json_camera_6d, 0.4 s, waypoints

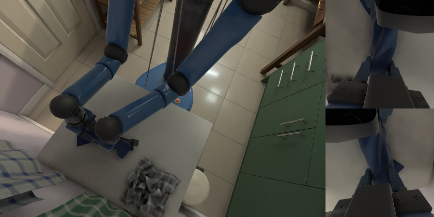R -319 92 655, -8 44 90, -43 80 -43, 45. L -213 144 648, -22 37 90, 43 -80 43, 46. Base. Camera 1521, 8 -30 -95
{"right": {"position": [-0.319, 0.092, 0.655], "rotation": [0.900, 0.419, -0.120, -0.428, 0.796, -0.429], "gripper": 0.045}, "left": {"position": [-0.213, 0.144, 0.648], "rotation": [-0.877, -0.481, -0.015, 0.429, -0.795, 0.429], "gripper": 0.046}, "base": [0.000, 0.000, 0.000]}

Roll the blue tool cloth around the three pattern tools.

{"right": {"position": [-0.320, 0.092, 0.656], "rotation": [0.897, 0.425, -0.122, -0.434, 0.789, -0.435], "gripper": 0.041}, "left": {"position": [-0.213, 0.145, 0.649], "rotation": [-0.877, -0.481, -0.015, 0.429, -0.796, 0.428], "gripper": 0.046}, "base": [0.000, 0.000, 0.000]}
